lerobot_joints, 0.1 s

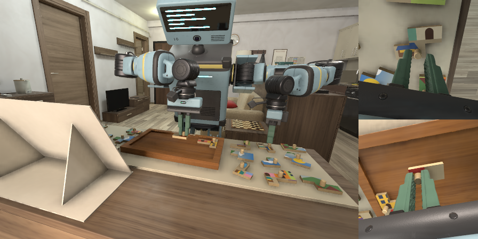R joints 126 6 -94 80 -85 87 -106, 523 30 97, 1 -1 -100, 0 -100 1, 11. L joints 137 78 -114 133 -94 81 -49, 374 343 51, 1 0 -100, -97 23 -1, 20. Torso joints 342. Base. Camera 1079 165 296, -93 -26 -26, -27 96 2
{"right_j1.pos": 126.2, "right_j2.pos": 5.8, "right_j3.pos": -94.4, "right_j4.pos": 80.1, "right_j5.pos": -85.3, "right_j6.pos": 87.1, "right_j7.pos": -106.2, "right_grip.pos": 10, "left_j1.pos": 136.9, "left_j2.pos": 78.1, "left_j3.pos": -113.7, "left_j4.pos": 132.5, "left_j5.pos": -93.8, "left_j6.pos": 81.2, "left_j7.pos": -49.4, "left_grip.pos": 18, "t1.pos": 341.7, "forward.pos": 0.0, "left.pos": 0.0, "turn_left.pos": 0.0}

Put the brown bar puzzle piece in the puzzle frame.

{"right_j1.pos": 126.2, "right_j2.pos": 2.9, "right_j3.pos": -93.9, "right_j4.pos": 86.4, "right_j5.pos": -85.3, "right_j6.pos": 86.8, "right_j7.pos": -96.9, "right_grip.pos": 0, "left_j1.pos": 136.9, "left_j2.pos": 78.1, "left_j3.pos": -113.7, "left_j4.pos": 132.6, "left_j5.pos": -93.8, "left_j6.pos": 81.2, "left_j7.pos": -49.4, "left_grip.pos": 18, "t1.pos": 341.7, "forward.pos": 0.0, "left.pos": 0.0, "turn_left.pos": 0.0}
